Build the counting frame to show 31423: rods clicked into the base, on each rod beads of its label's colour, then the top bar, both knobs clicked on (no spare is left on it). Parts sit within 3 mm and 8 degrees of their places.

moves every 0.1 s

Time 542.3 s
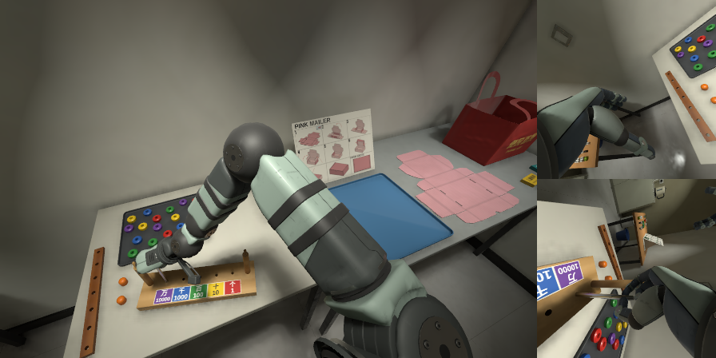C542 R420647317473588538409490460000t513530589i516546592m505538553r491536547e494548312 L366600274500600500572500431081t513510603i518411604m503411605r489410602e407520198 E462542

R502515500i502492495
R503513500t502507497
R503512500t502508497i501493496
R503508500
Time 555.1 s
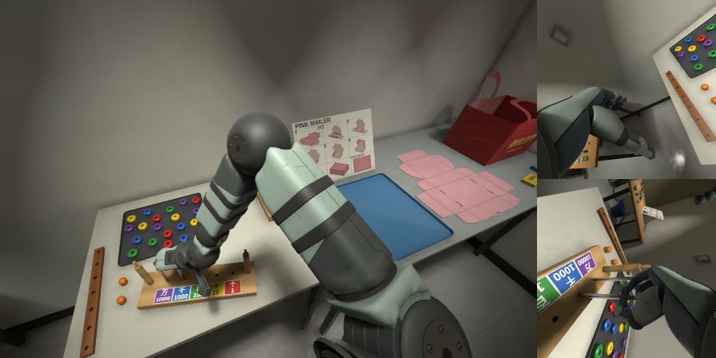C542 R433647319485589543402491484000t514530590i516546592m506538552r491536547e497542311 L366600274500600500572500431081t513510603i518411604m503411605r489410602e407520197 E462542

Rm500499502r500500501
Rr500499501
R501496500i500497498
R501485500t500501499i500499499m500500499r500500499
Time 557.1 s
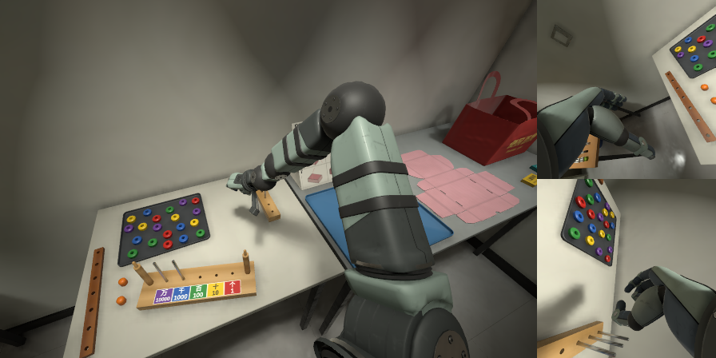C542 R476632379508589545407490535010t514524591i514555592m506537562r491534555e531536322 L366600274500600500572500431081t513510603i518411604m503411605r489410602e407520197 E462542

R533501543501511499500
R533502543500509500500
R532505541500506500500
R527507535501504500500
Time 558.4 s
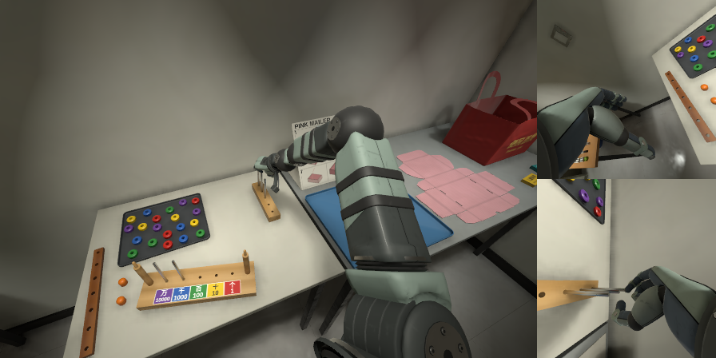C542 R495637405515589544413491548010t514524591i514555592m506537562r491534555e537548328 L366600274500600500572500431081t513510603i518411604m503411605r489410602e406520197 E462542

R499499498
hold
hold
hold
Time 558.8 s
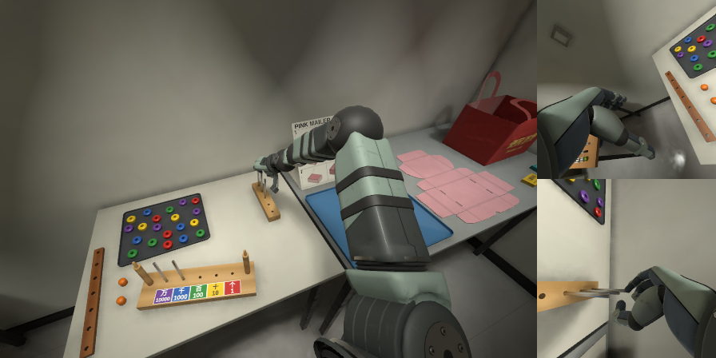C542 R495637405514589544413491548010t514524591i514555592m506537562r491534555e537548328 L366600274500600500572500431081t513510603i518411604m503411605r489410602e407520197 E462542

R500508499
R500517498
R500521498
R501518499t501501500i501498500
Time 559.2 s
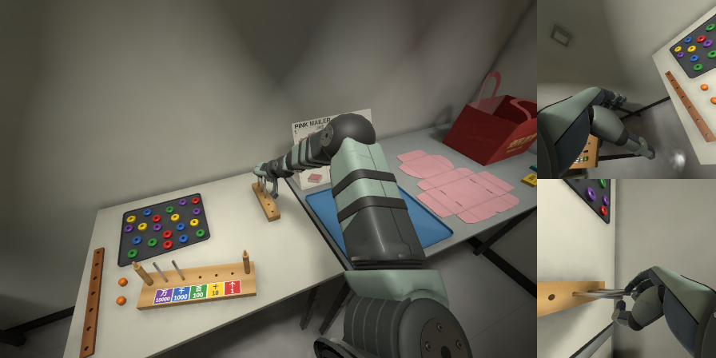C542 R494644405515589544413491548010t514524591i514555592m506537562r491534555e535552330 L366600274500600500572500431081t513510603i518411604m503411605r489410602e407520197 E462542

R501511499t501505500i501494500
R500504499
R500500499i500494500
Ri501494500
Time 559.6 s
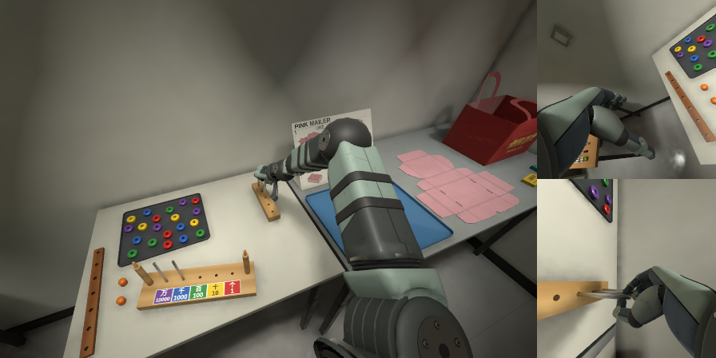C542 R494646405514589544413490548002t515529591i515548592m506537562r491534555e535554330 L366600273500600500572500431081t513510603i518411604m503411605r489410602e406520197 E462542

Ri501494499
Rt500498499i500499499
R501498499t500502498i500498498m500500499
R501491498t501505497i501496497m500500497r500500498
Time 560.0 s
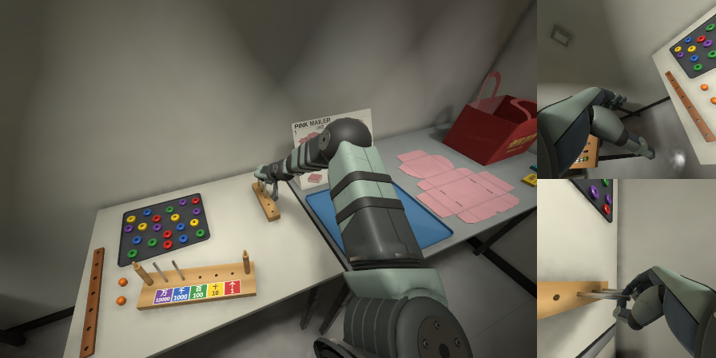C542 R495646405514589544413491548001t515528590i516546591m506537562r491534555e535554330 L366600273500600500572500431081t513510603i518411604m503411605r489410602e407520197 E462542

R500483498t501507497i501494497
R499479497m500500497r500500497
R498481495t500507497i501493497m500500497
R493486488500499500500r500500498
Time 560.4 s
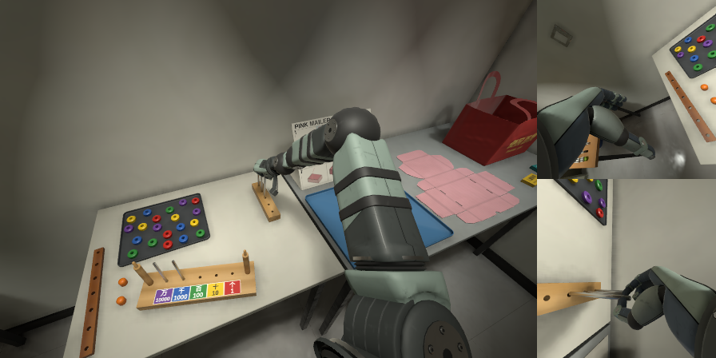C542 R494638403514589544412490547000t515529590i516545592m506537558r491534552e536549328 L366600274500600500572500431081t513510603i518411604m503411605r489410602e406520197 E462542

R488490479500498500500m500500497r500500498e500488495
R482492469500496500500t501507497i501494497r500500498
R477493461500493500500t501504498i501496498m500500498r500501498
R475494456500490500500t501504499i501497499m500500498
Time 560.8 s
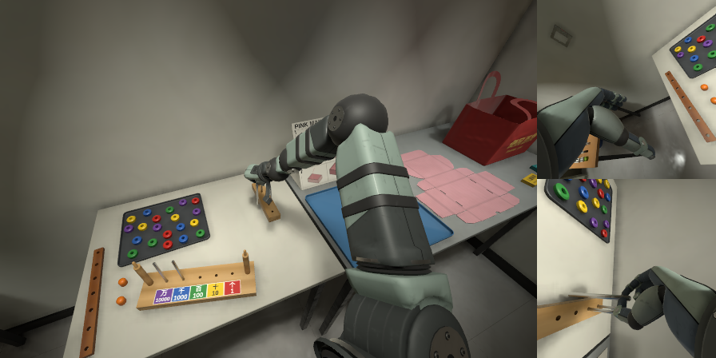C542 R485635390511588545409490540000t515529590i516545592m506537555r491534549e535542325 L366600274500600499572500431081t513510603i518411604m503411605r489410602e406520197 E462542

R473495453499489500500r500501499
R473497453499488500500i500497498m499500500
R473497454500486500500r500501500
R474498454500485500500m500500501e493494495
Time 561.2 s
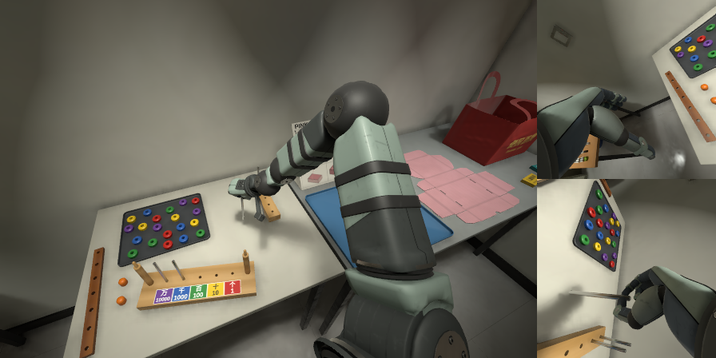C542 R474634370502589546403491522000t515529591i516545592m505537555r491535549e532536322 L366600274500600500572500431081t513510603i518411604m503411605r489410602e407520197 E462542

R474499453500486500500t500504498i501496498
R474499454500486500500
R473499454500486500500m500500499r500500499
R473500454500487501500
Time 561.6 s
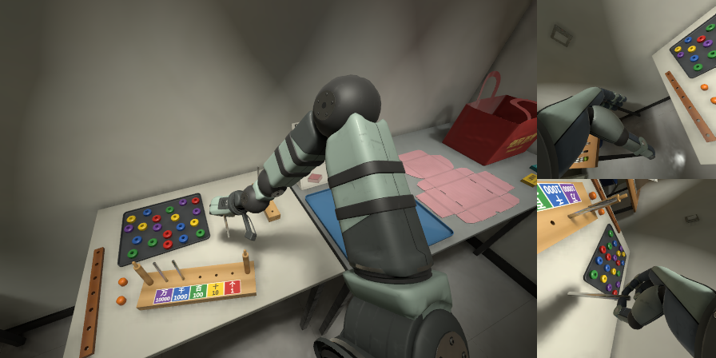C542 R462634350493588546400491502000t515529590i516545592m505537555r491536548e527533319 L366600274500600500572500431081t513510603i518411604m503411605r489410602e407520197 E462542

R474501454499488501500
R474502454499489500500
R475503455500490500500t501505498
R477504459500493500500i501495497m500501499r500501499
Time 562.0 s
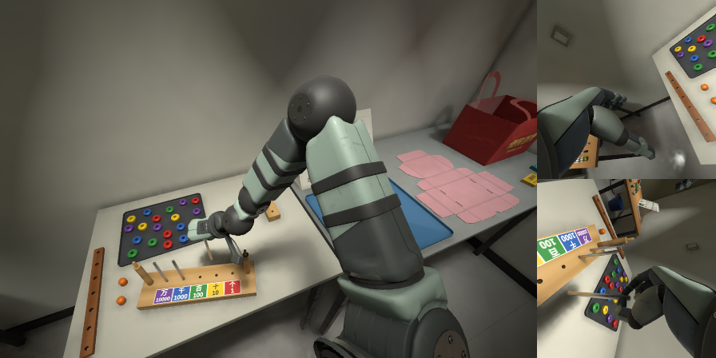C542 R451636331486589544401491486000t515529590i516545592m505537554r491536548e518532316 L366600274500600500572500431081t513510603i518411604m503411605r489410602e407520197 E462542

R480505465500496500500i501494497
R485507473t501506497e480506495
R491507483e486507498
R496504492
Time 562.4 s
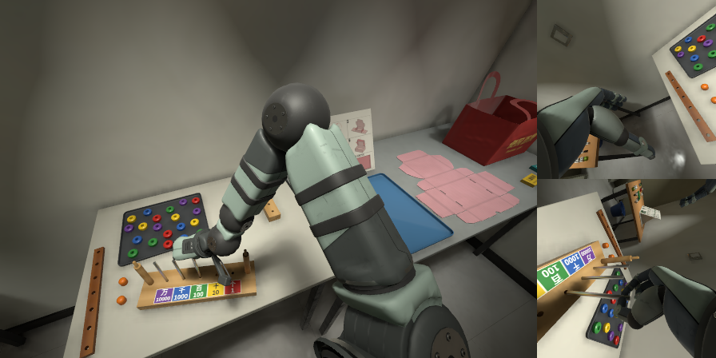C542 R445639321485589543402491484000t515529591i516545592m505538553r491536547e509534313 L366600274500600500572500431081t513510603i518411604m503411605r489410602e407520197 E462542

hold
hold
hold
Rt501507497i501494496
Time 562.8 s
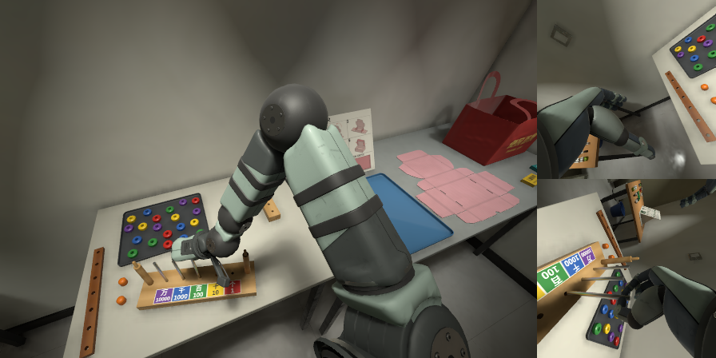C542 R445639321485589543402491484000t515529591i516545592m505538553r491536547e508534313 L366600274500600500572500431081t513510603i518411604m503411605r489410602e407520197 E462542

hold
R502499501i501493496
Ri500493496
hold
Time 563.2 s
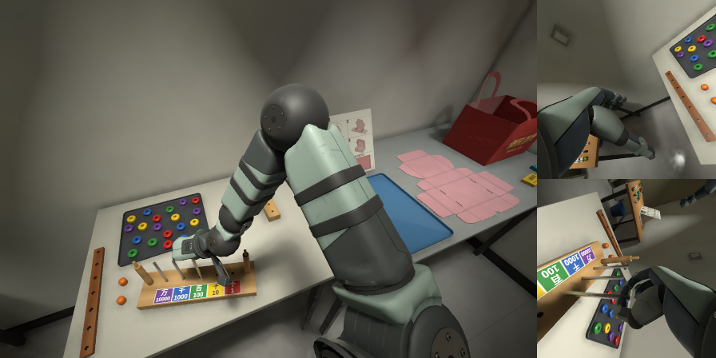C542 R445639321485589543402491484000t515529591i517545592m505538553r491536547e508534313 L366600274500600500572500431081t513510603i518411604m503411605r489410602e407520197 E462542

hold
R498501502t501508496
R494502504
R494504504
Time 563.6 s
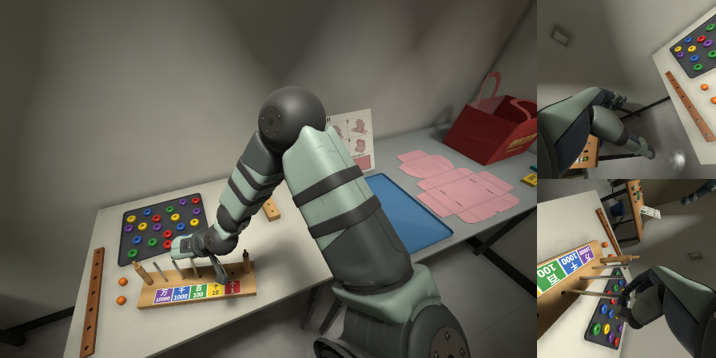C542 R443639323485589543402491484000t515529591i516545592m505538553r491536547e507535313 L366600274500600500572500431081t513510603i518411604m503411605r489410602e407520197 E462542

R497505503
R499503501
hold
hold
hold
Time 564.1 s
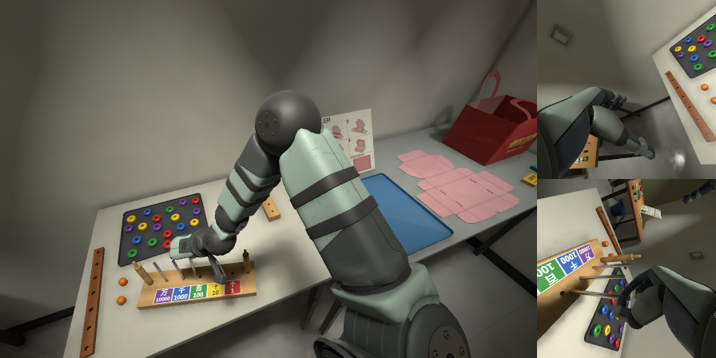C542 R442641323485589543402491484000t515529591i516545592m505538553r491536547e506536313 L366600274500600500572500431081t513510603i518411604m503411605r489410602e407520197 E462542

R506499499
R510499499
R508499499
hold
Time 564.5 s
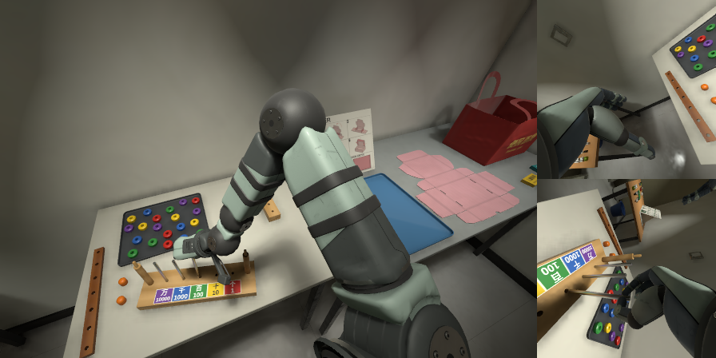C542 R445640323485589543402491484000t515529591i516545592m505538553r491536547e508536314 L366600274500600500572500431081t513510603i518411604m503411605r489410602e407520197 E462542

hold
hold
R503499498
R505499496
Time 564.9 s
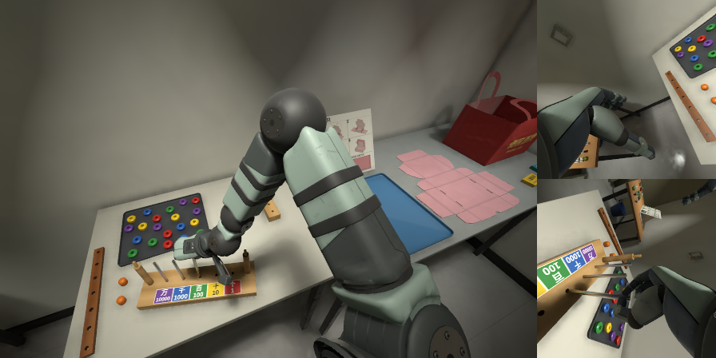C542 R445640322485589543402491484000t515529591i516545592m505538553r491536547e508536314 L366600274500600500572500431081t513510603i518411604m503411605r489410602e407520197 E462542

hold
hold
hold
R501501499
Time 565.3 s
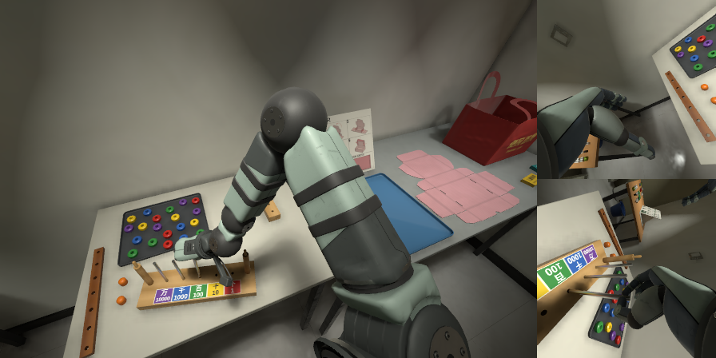C542 R446640322485589543402491484000t515529591i516545592m505538553r491536547e508535314 L366600274500600500572500431081t513510603i518411604m503411605r489410602e407520197 E462542

R501502499
R501503499
R501503500
hold
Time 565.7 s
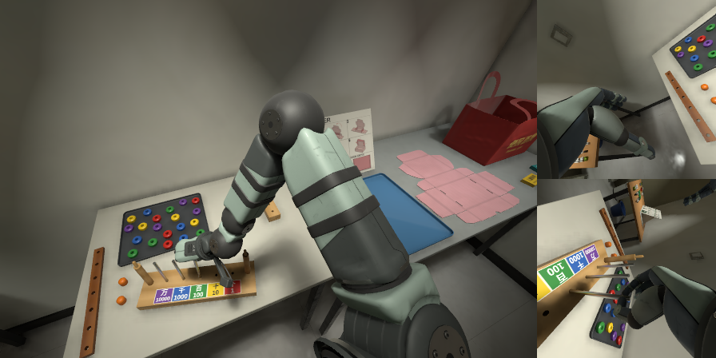C542 R446642322485589544402491484000t515529591i516545592m505538553r491536547e508536314 L366600274500600500572500431081t513510603i518411604m503411605r489410602e407520197 E462542

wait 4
R502500499
hold
R501499499
R501499499
hold
R501500499
R500503497
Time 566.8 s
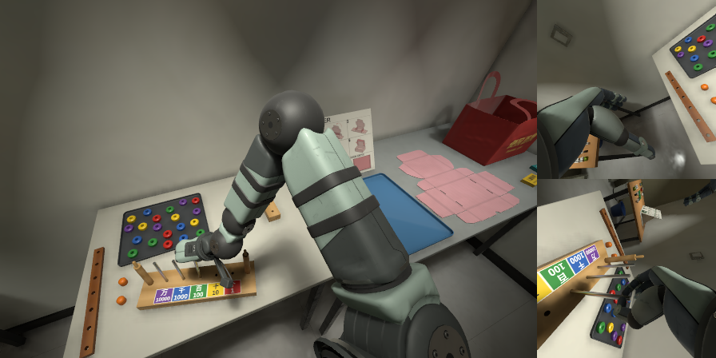C542 R446642322485589543402491484000t515529591i516545592m505538553r491536547e508537315 L366600274500600500572500431081t513510603i518411604m503411605r489410602e407520197 E462542

R498507495
R499509496
R500510498
R501510499t501505498i501495497
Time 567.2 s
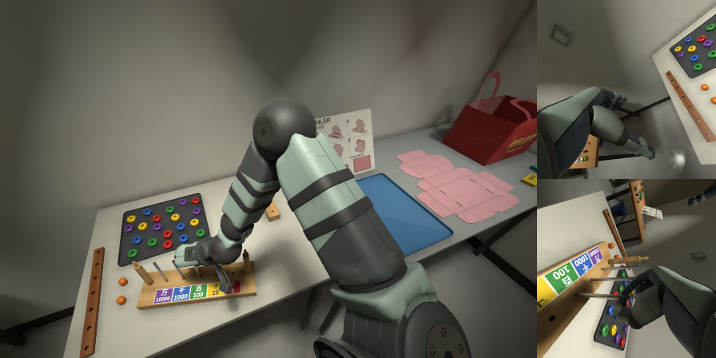C542 R445645320485589543402491484000t515529590i516545592m505538553r491536547e505540315 L366600274500600500572500431081t513510603i518411604m503411605r489410602e407520197 E462542

R502511500t501504498
R502514500t502505498
R502514501t502506498i501494497
R503512500i501494497
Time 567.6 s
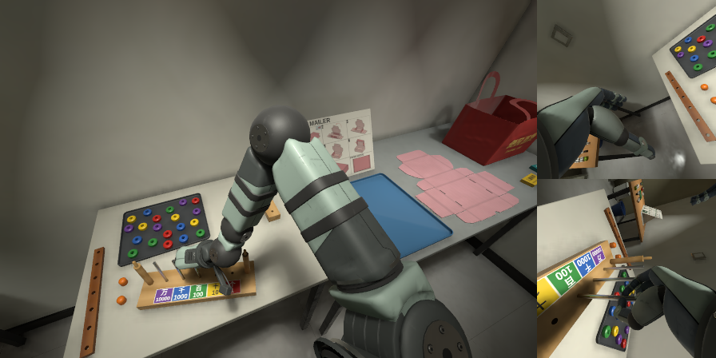C542 R444648321484588544402490484001t515528590i516544591m505539551r491536547e503543317 L366600274500600500572500431081t513510603i518411604m503411605r489410602e406520198 E462542

R503510500t501508497i502493496
R503507500
R503504500i500493496
R503503499
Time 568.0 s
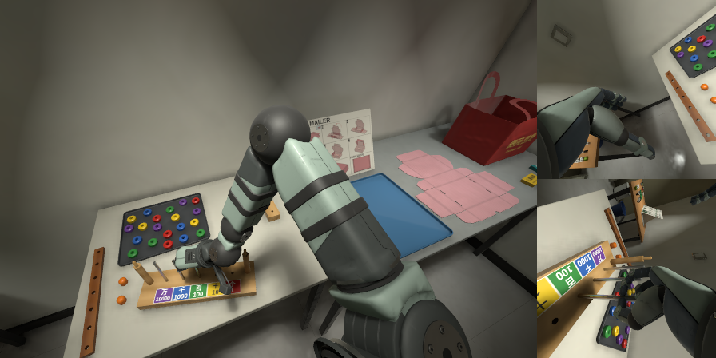C542 R444648321484589543402490484000t514528590i520543591m505539551r491536547e504542317 L366600274500600500572500431081t513510603i518411604m503411605r489410602e406520198 E462542

hold
hold
hold
R502500501
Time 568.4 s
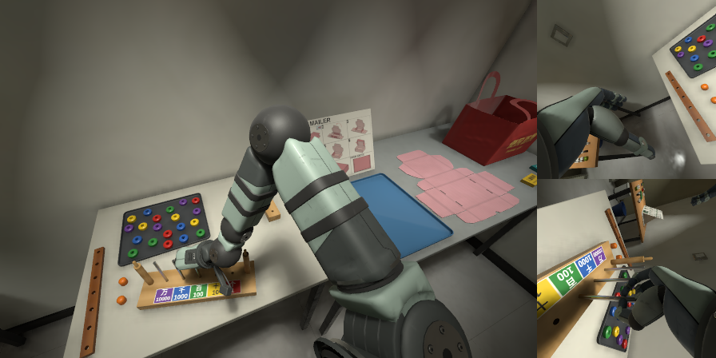C542 R445648320485589543402491484000t513528590i518544592m505539552r491536547e504542316 L366600274500600500572500431081t513510603i518411604m503411605r489410602e407520198 E462542

R502498501t502507497i499494496m500499501
R502498501t502506498i499495497
Rt502505498
Ri501495497
Rt501504498m500499501r500499501
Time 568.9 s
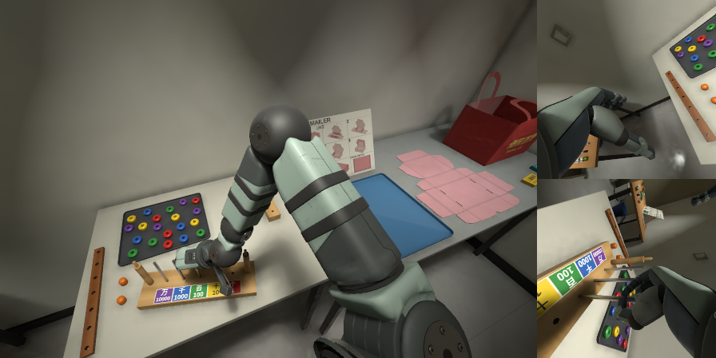C542 R445648320485589543402491484000t514529591i516544593m505538553r491536547e504542316 L366600274500600500572500431081t513510603i518411604m503411605r489410602e407520197 E462542

R502496501t501503499i501496498
R502485501t500501499i500499499m500500501r500500501
R502474502t500499500i500500499m500501499r500501499
R506473510i500501500m500501499
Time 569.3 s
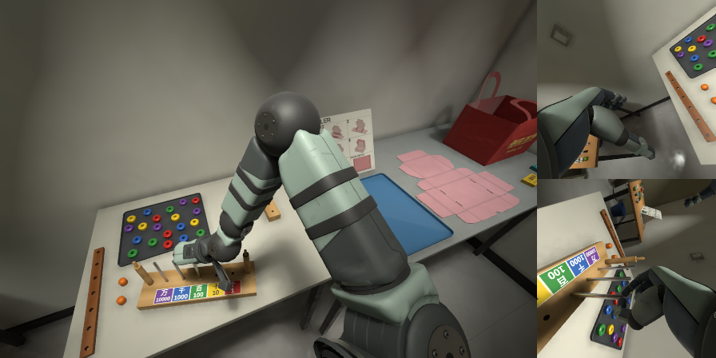C542 R445641321485589544402491484000t514528591i516545592m505538553r491536547e506537314 L366600274500600500572500431081t513510603i518411604m503411605r489410602e407520197 E462542

R512479519500501500500t500498500i500501500
R518486532500504500500t500496500i499507500m500498503r500498503
R521490543500507501500t500493500i499509499m500499505r500497505
R524493548500509501500t500495500i499508499m500500505r500498506
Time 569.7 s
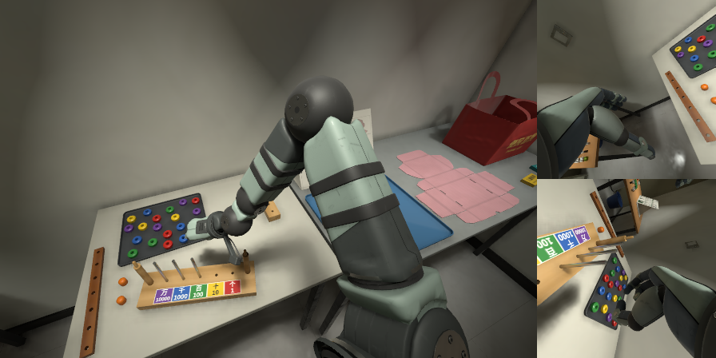C542 R453635336487589545401490492009t514523591i515552592m505537556r491534551e517532316 L366600274500600500572500431081t513510603i518411604m503411605r489410602e407520197 E462542

R525495547500510500500t500498500m500500505r500499505e525503510
R525496547500511500500t501501500m500500505
R524496548500512500500t500502500r500500502
R524496547500513500500m500500502
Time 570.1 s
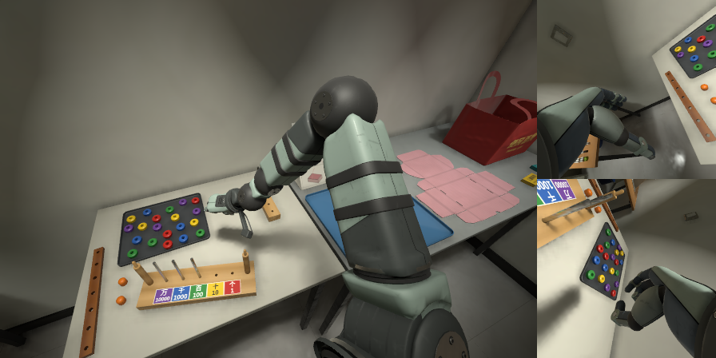C542 R463633357495589546401490508010t514523591i514555592m505537561r491534555e526533319 L366600274500600500572500431081t513510603i518411604m503411605r489410602e407520197 E462542

R524497548500514500500t500501500
R524498547500514500500
R525499548500513500500
R524499547501513500500
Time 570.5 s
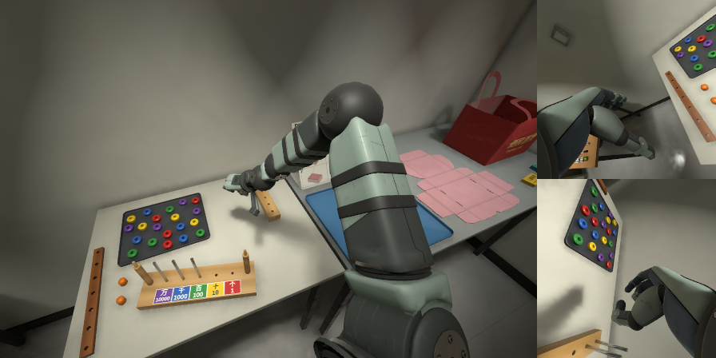C542 R473632378504589546404490528010t514524591i514555592m505537562r491534555e530536322 L366600274500600500572500431081t513510603i518411604m503411605r489410602e407520197 E462542

R525500547501512500500
R524500547500511500500
R525501548500510500500
R525503547500509500500e503525513
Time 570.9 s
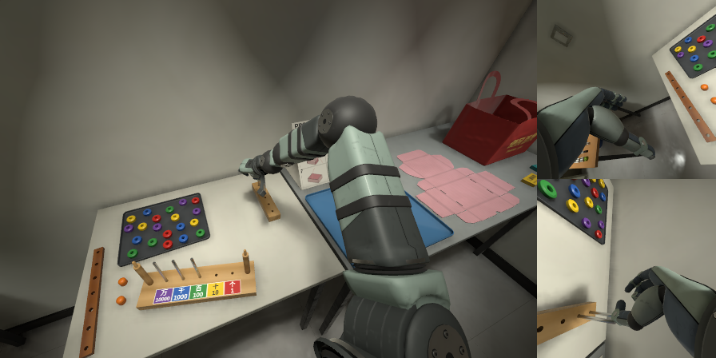C542 R484633399512589544410490543010t514524591i514555592m505537562r491534555e531543326 L366600274500600500572500431081t513510603i518411604m503411605r489410602e407520197 E462542

R524504546501507500500e503528513
R520506537501504500500
R515508526
R508505514
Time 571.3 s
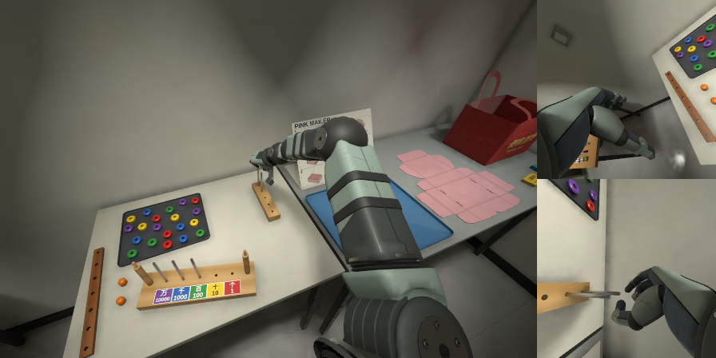C542 R491637414514589544412490547010t514524591i514555592m505537562r491534555e533554330 L366600273500600500572500431081t513510603i518411604m503411605r489410602e407520197 E462542

R502501504
hold
hold
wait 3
R500499498
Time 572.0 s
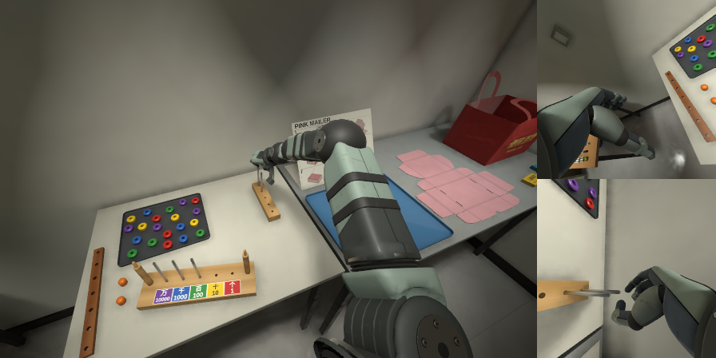C542 R491637414514589544412490547010t514524591i514555592m505537562r491534555e532555330 L366600273500600500572500431081t513510603i518411604m503411605r489410602e407520197 E462542

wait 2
R500498499
hold
R500504498
R499513498
R499518498
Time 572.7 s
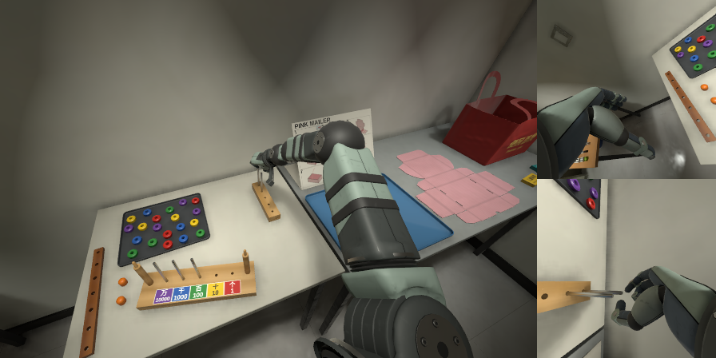C542 R491639414514589544412490547010t514524591i514555592m505537562r491534555e532557331 L366600274500600500572500431081t513510603i518411604m503411605r489410602e407520197 E462542

R500519498
R500514499t500503500i500497500
R500507499t500504500i500495500
R500502498i501495500
